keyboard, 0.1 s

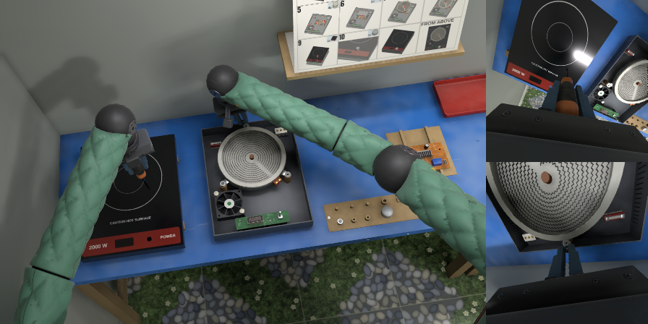R -63 1325 831, 20 98 4, -97 21 -14, 8. L -324 1169 601, 0 100 0, 92 0 40, 29. Base. Camera 1415, -4 89 46, 100 5 0

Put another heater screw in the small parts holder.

R> d1 r3 s5 i1 e1 l1 x2 L> x29
